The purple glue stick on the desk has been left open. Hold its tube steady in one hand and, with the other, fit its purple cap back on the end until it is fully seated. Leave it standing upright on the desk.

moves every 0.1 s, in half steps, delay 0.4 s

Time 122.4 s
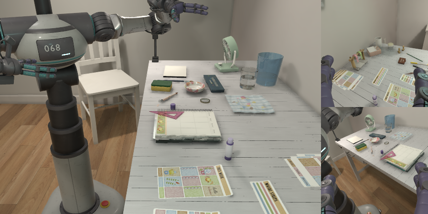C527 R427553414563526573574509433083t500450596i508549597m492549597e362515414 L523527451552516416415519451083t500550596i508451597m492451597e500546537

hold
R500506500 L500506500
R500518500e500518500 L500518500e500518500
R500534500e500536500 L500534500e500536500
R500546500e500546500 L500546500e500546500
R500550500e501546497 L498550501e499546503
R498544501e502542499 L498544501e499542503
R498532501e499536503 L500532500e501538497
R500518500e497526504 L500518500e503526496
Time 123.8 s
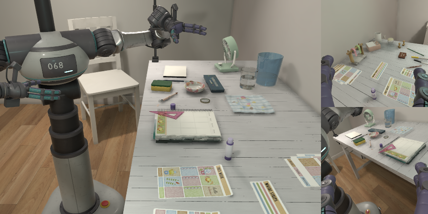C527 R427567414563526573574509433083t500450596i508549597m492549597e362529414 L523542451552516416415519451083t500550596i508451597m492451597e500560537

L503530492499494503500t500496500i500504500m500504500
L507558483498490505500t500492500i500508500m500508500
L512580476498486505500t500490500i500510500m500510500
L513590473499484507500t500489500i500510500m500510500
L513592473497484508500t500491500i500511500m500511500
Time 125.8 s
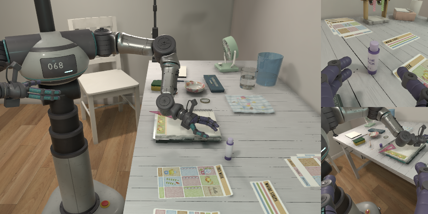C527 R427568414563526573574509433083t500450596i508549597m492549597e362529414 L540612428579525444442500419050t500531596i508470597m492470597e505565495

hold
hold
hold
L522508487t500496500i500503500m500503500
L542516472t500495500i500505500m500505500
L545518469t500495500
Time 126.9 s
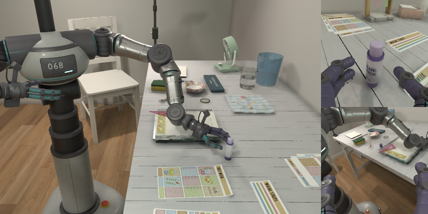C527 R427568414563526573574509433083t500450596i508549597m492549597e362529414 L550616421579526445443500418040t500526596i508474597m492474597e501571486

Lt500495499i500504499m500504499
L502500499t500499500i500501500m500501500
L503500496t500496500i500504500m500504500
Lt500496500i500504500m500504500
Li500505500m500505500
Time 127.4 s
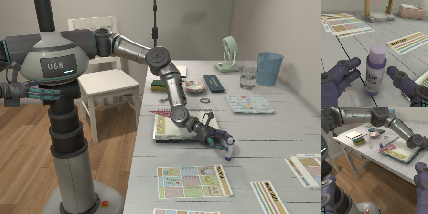C527 R427568414563526573574509433083t500450596i508549597m492549597e362529414 L551617421579526445443500418029t500520596i508480597m492480597e500572485

L500500500t500496500i500505500m500505500
Lt500496500i500504500m500504500
Lt500501500i500505500m500505500
Lt500497499i500502499m500502499
Lt500493497i500505498m500505498
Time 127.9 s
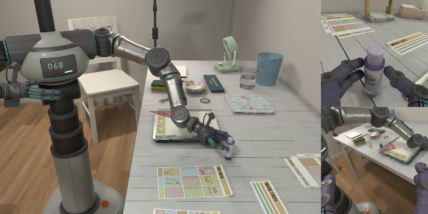C527 R427568414563526573574509433083t500450596i508549597m492549597e362529414 L552617420579526445443500418019t500515596i508485597m492485597e500572484

Lt500487495i500506497m500506497
L500496500500502500500t500489496i500506498
L497484499500506500500t500491497m500506498
L489470501500510500500t500493498
L461454502502520499500
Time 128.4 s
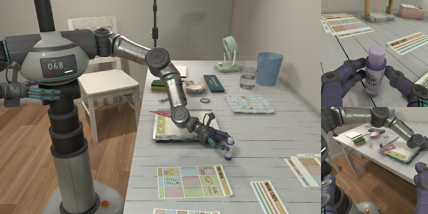C527 R427568414563526573574509433083t500450596i508549597m492549597e362529414 L552617420579526445443500418016t500514595i508486596m492486596e500572484

L429444502500530500500i500506499m500506499e525454559
L408454504501532502500t500493498i500505499m500505499e520466562
L398472502501534502500e513478547
L393488500500534500500t500494498
L393500500500534500500
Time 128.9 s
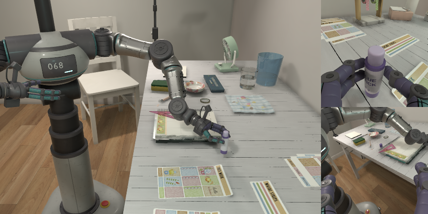C527 R427568414563526573574509433083t500450596i508549597m492549597e362529414 L544608420570526434431500427017t500514595i508486596m492486596e504564493

L393510500501534502500
L397520500501534502500
L411528500500530500500
L428534500500526500500
L449536501503520501500
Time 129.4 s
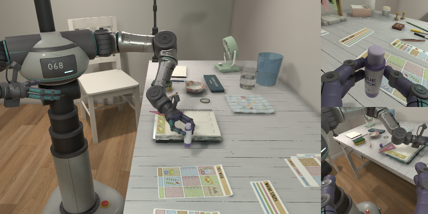C527 R427568414563526573574509433083t500450596i508549597m492549597e362529414 L512606420544527414411500455017t500514596i508486597m492486597e506561501

L467534501503516501500
L485528501500512500500
L494520501
L498508501500502500500
L500502500
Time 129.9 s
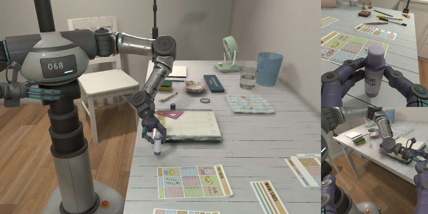C527 R427568414563526573574509433083t500450596i508549597m492549597e362529414 L497614420526528408404500472017t500514596i508486597m492486597e505566498

hold
hold
Lt500496499i500504499m500504499
L500500500t500498500i500501500m500501500
Lt500501500i500499500m500499500
hold
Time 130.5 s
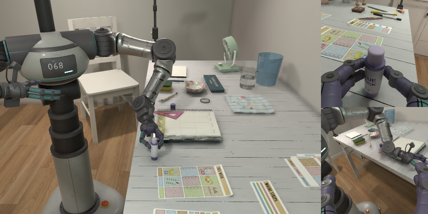C527 R427568414563526573574509433083t500450596i508549597m492549597e362529414 L496616420524528407403500475017t500514596i508486597m492486597e505567497

Lt500501500i500499500m500499500
Li500499500m500499500
Lt500503500i500497500m500497500
Lt500507500i500493500m500493500
Lt500510500i500490500m500490500
Lt500510500i500490500m500490500
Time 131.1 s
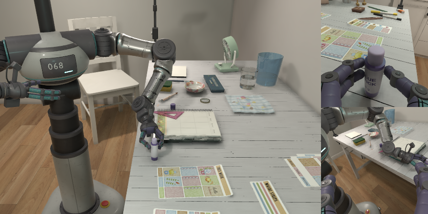C527 R427568414563526573574509433083t500450596i508549597m492549597e362529414 L496617420524528407403500475020t500516596i508484597m492484597e505567497

Rt500501500i500499500m500499500
R505504502500504500500t500505500i500495500m500495500 L497498508t500504500
R515514504499508498500t500508500i500492500m500492500 L495494516t500502500
R529528508498514496500t500510500i500490500m500490500 L491486531
R543542510500522496500t500510500i500490500m500490500 L491478545
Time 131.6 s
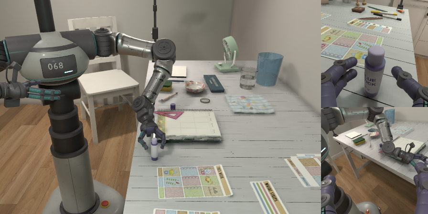C527 R427568414563526573574509433083t500451596i508548597m492548597e362529414 L496617420524528407403500475043t500527596i508473597m492473597e505567497

R550548511500526496500t500508500i500489500m500489500 L504466552506498504500
R550550511500526496500t500507500i500496500m500496500 L516458555514496506500
R550550511499526494500t500506500i500496500m500496500 L532460569521494507500
R550550511499526494500t500499501 L546466582526492507500
R549546509498524496500t500508500i500489499m500489499 L546474587525490510500
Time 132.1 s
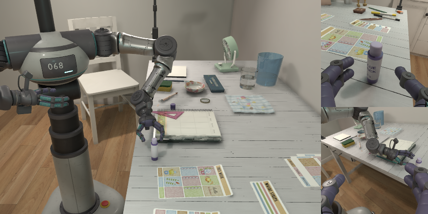C527 R438577416576524560561506421058t500464596i508533597m492533597e365533411 L496611431524532408403499474045t500529596i508472597m492472597e506564507

R548544507498524496500t500497499i500499499m500499499 L539480586522492512500e448542623
R548546507499526494500t500501499i500501500m500501500 L534486590523494511500
R551546508499526494500t500499499i500503500m500503500 L536490598527492509500
R553548507499526494500e519584493 L529492602528492511500
R554548509499526494500 L524496605528492511500
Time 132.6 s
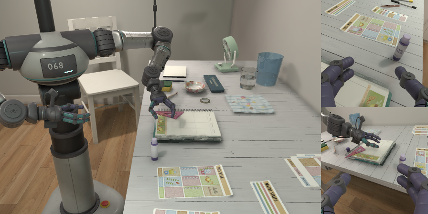C527 R450589418588521543543504410046t500470597i508527597m492527597e369546407 L506604451527551418406497467045t500529596i508472597m492472597e499566539

R554548509497526495500 L517500605526494512500
R553546507497526495500 L511504606526492512500
R552546505499524494500 L504510606528492511500
R554548504500526496500 L496514603527492509500
R551544503498526496500 L491518594523492511500
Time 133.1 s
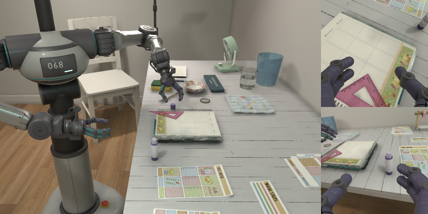C527 R465602420597516520520501402050t500469596i508530597m492530597e374570406 L513603479526572435409497460045t500529596i508472597m492472597e482563558

R546536502498522496500 L490524581521494510500
R534526501498516496500 L490526556517496507500
R522516500499510498500 L493524530511498504500
R511508499499506498500 L496516511505498502500
L499506503
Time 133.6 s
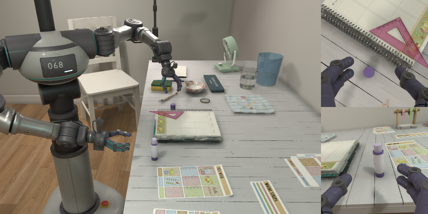C527 R479614421599512498498500400050t500469596i508530597m492530597e387583414 L512607505523586455412499453045t500529596i508472597m492472597e467558566

hold
hold
R510506497t500503500i500497500m500497500 L499510494t500498500i500502500m500502500
R525512496t500505500i500495500m500495500 L502522486t500495500i500505500m500505500
R545514495t500505500i500495500m500495500 L506536477
R555512494t500505500i500495500m500495500 L510548475t500495500i500505500m500505500
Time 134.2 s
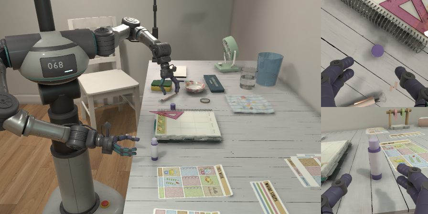C527 R482616420599510492492500400050t500469596i508530597m492530597e391585416 L512611510522589460413500451045t500529596i508472597m492472597e466558566

R547508496t500505500i500495500m500495500 L508540480m500503500
R530504498t500502500i500498500m500498500 L505524488t500492499i500506499m500506499
R513500498t500509499i500493499m500493499 L502510495t500499500i500501500m500501500
Rt500501500i500499500m500499500
Rt500506499i500495499m500495499 Li500499500m500499500
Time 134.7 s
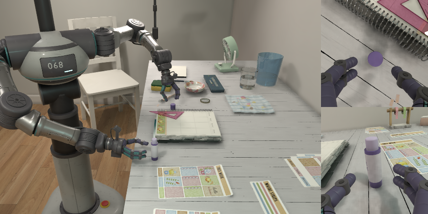C527 R493620419599510492492500400037t500475596i508524597m492524597e402588425 L513620504522589460413500451034t500523596i508478597m492478597e474561563

Rt500498500i500501500m500501500 Lt500501500
Rt500501500i500499500m500499500 L500500500t500498500i500502500m500502500
R502500499t500503501i500496501m500496501 L502502499t500495500i500505500m500505500
R504500500 L501504497
R505500502t500504500i500495500m500495500 L501504497t500495500i500505500m500505500
Rt500505500i500495500m500495500 L499504498t500495500i500505500m500505500
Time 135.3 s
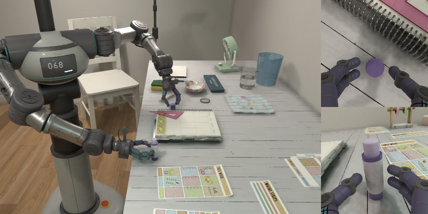C527 R494620419599510492492500400028t500480595i508519596m492519596e404587427 L513622504522589460413500451031t500521596i508480597m492479597e475561563

R502500499t500505500i500495500m500495500 L499502498t500495500i500505500m500505500
Rt500501500i500497500m500495500 Lt500495500i500505500m500505500
Rt500505498i500496498m500497498 Lt500500499i500501500m500503500
Rt500511495i500492497m500492497 Lt500493497i500505498m500504498
Rt500518492i500488495m500489495 Lt500487494i500510496m500509496
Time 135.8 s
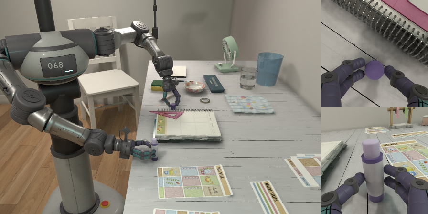C527 R495620419599510492492500400018t500485597i508514597m492514597e405587428 L514623503522589460413500451017t500514596i508486597m492486597e476562562

Rm500488495 Lt500482492i500513495m500512495
Ri500487495m500487495 L500496500t500481491i500514494m500514494
L499486498500502500500t500480490i500516493m500515494
L497470495502506499500t500480489m500516493
L496444479504512498500i500517492
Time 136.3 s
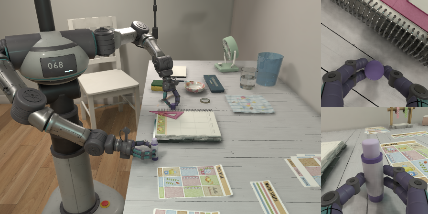C527 R495620419599510492492500400016t500486596i508513597m492513597e405587428 L514623503522589460413500451014t500513595i508488597m492488596e476562562

L494426461504518500500
L487430439503520501500
L485442425502520499500
L482454415504520498500
L481466409504520500500
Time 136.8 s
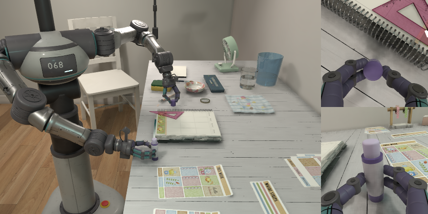C527 R495620419599510492492500400015t500486596i508513597m492513596e405587428 L513612499519590460409501459013t500512595i508488596m492488596e477560562

L481476404504520500500
L481482404502520499500
L478488403502520499500
L480492403504520498500
L480496403504520498500
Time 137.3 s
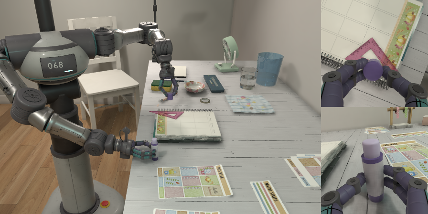C527 R495620419599510492492500400015t500486596i508513597m492513596e405587428 L508601478512591460403502475013t500512595i508488596m492488596e493560547

L480500403504520500500
L480504403503520501500
L479508405502520499500
L481510413502518499500e499510409
L483510426502516499500
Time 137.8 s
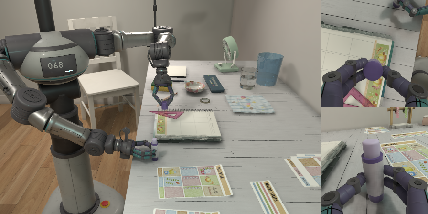C527 R495620419599511492492500400015t500486596i508513597m492513596e405587428 L503598452506592462400504494013t500512595i508488596m492488596e506560521

L488510450502512499500
L494506470502506499500
L497502486
hold
hold
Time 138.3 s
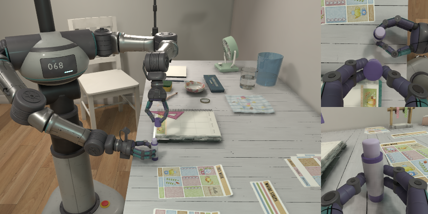C527 R495620419599511492492500400015t500486596i508513597m492513596e405588428 L498601429500593464401504511013t500512595i508488596m492488596e506561499

L498500492
L497500481
L495504473
L495506473501500502500
L497508481
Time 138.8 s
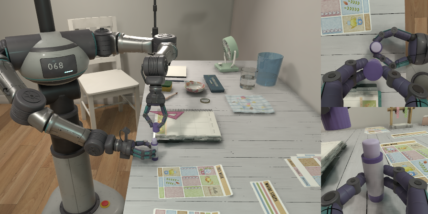C527 R495620419599511492492500400015t500486596i508513597m492513596e405588428 L497602426500593464401504512013t500512595i508488596m492488596e505561496

L497510490
L498512496
L500512500t500481490m500517492
L500514500
L500516500
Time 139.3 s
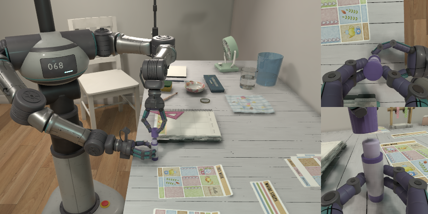C527 R495620419599511492492500400015t500486596i508513597m492513596e405588428 L496603420499594465401503512013t500512595i508488596m492488596e503562490

L500514500
L500510500
L498506501
hold
hold
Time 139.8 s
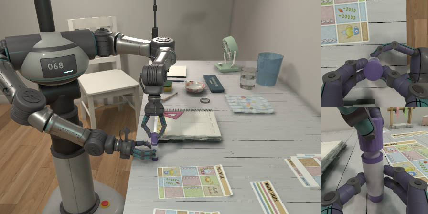C527 R495620419599511492492500400015t500486596i508513597m492513596e405588428 L496608420499594465401503512013t500512595i508488596m492488596e503563490

L500506500t500478488i500519491m500520491
L500510500t500475484i500522488m500522488
L500512500t500474483i500523488m500523488
L501514502
L501516502
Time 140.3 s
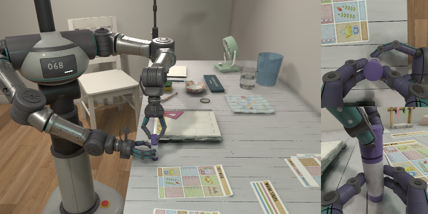C527 R495620419599510492492500400015t500486596i508513597m492513596e405588428 L496608420499593465401504512013t500512595i508488596m492488596e503563490

L500518500
L500520500
L501522502
L501520502
hold
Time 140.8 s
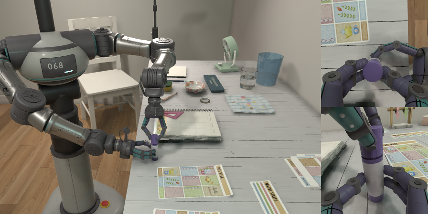C527 R495620419599510492492500400015t500486596i508513597m492513596e405588428 L496609419499593464401504512012t500511595i508488596m492488596e503564490

hold
L500512500
L500504500
hold
L501506502
hold
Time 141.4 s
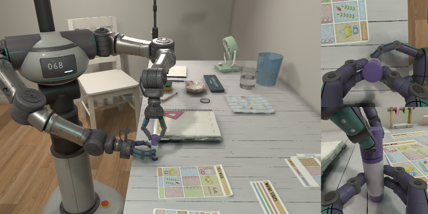C527 R495620419599510492492500400015t500486596i508513597m492513597e405588428 L496609420499593464401504512012t500511595i508488596m492487596e503564490

hold
Rt500512495i500490496m500491497 L500506500t500480488i500517492m500518492
Rt500504499i500496499m500497499 L500504500t500492497i500506498m500506498
Rt500499500i500501500m500501500 Lt500501500i500500501m500499500
Li500499500
Rt500499500i500501500m500501500 Lm500499500
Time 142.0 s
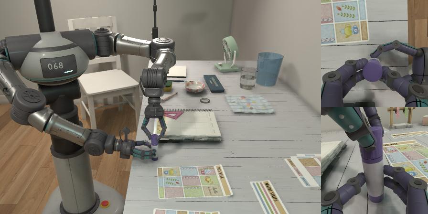C527 R495620419599510492492500400015t500486596i508513597m492513597e405588428 L496608420499593464401504512012t500511595i508488596m492487596e503564490

Ri500501500m500501500 L500502500t500501500i500500499m500499500
R498500501t500497500i500503500m500503500 L500500500t500502500i500498500m500497500
R496500502t500493500i500506500m500506500 L501498502t500508500i500493500m500493500
R489498501t500490500i500509500m500509500 L500492504t500513500i500488500m500489500
R479496502t500489500i500511500m500511500 L499482507t500514501i500488500m500488500
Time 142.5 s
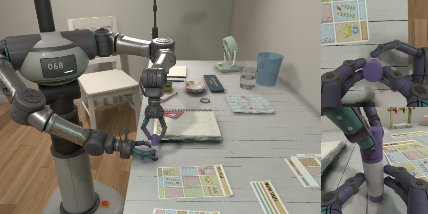C527 R495620419599510492492500400020t500484596i508515597m492515597e405588428 L496609420499594465401503512017t500513595i508486596m492485596e503564490

R461490502t500490500i500511500m500511500 L499466512t500512501i500488500m500489500
R444482504t500493500 L500452518
R433468505m500505500 L501438524
R431460506 L500434527
R447464506 L499450521
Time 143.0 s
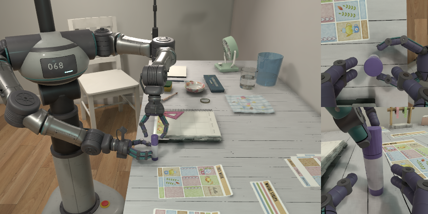C527 R489618419599511492492500400046t500471596i508528597m492528597e399588423 L496603422499594465401503512047t500529596i508472597m492472596e504562491

R469476505 L499468512
R487488502 L501484506
hold
L500500500
hold
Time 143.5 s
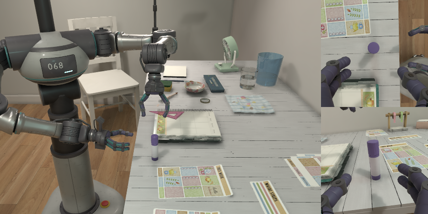C527 R475610420599511492492500400051t500468596i508531597m492531597e385582412 L497591427499594465401503512051t500531596i508469597m492469596e505556496

hold
hold
hold
hold
hold
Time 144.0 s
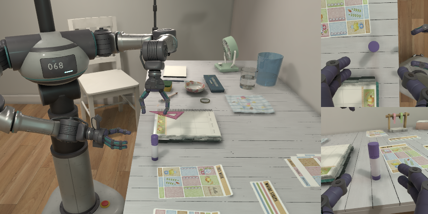C527 R475610420599510492492500400051t500468596i508531597m492531597e384581412 L497591427499594465401503512052t500531596i508469597m492469596e505556497

hold
hold
hold
hold
hold
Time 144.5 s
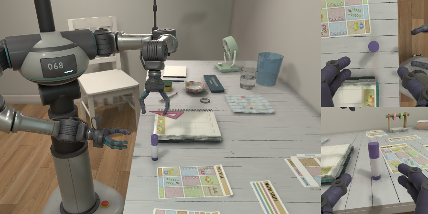C527 R475610420599510492492500400051t500468596i508531597m492531597e384581412 L497591427499594465401503512052t500531596i508469597m492469596e505556497

done
